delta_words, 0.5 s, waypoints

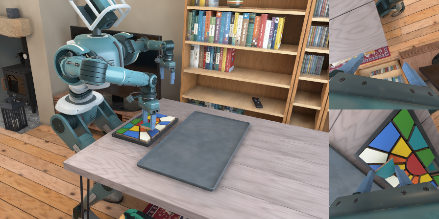R -58 556 1136, 2 100 0, -54 1 84, 58. L 27 497 1645, 0 100 0, -51 0 86, 109. Base. Camera 621, 1 39 92, 100 -2 0

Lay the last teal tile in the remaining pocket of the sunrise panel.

R left 32 away 101 tipaway 1 cw 56 close 8 L right 0 B500500500
